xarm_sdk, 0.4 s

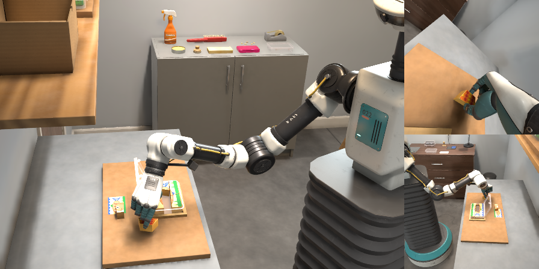R 578 -312 68, 17 -12 -98, 62 79 1, 13, tips 15 27 125, 15 66 125, 7 44 66, -10 41 59, -22 41 53. Base. Camera 1057 676 952, -49 -73 -48, -84 54 4
arm.set_servo_cartesian([577.6, -312.4, 68.3, 179.2, 11.8, 141.6])
arm.set_gripper_position(117)
arm.move_thumb(14.9, 26.8, 124.6)
arm.move_index(15.4, 66.4, 125.4)
arm.move_middle(6.5, 43.6, 66.1)
arm.move_ring(-10.0, 41.2, 59.3)
arm.move_little(-21.5, 40.8, 53.4)
base.move(0.0, 0.0, 0.0)

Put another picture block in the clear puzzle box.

arm.set_servo_cartesian([551.9, -295.4, 67.1, 179.1, 11.7, 160.5])
arm.set_gripper_position(0)
arm.move_thumb(15.3, 34.5, 122.8)
arm.move_index(16.2, 59.4, 123.9)
arm.move_middle(6.5, 43.6, 66.0)
arm.move_ring(-10.1, 41.4, 59.2)
arm.move_little(-21.1, 40.8, 53.3)
base.move(0.2, 0.0, 0.0)
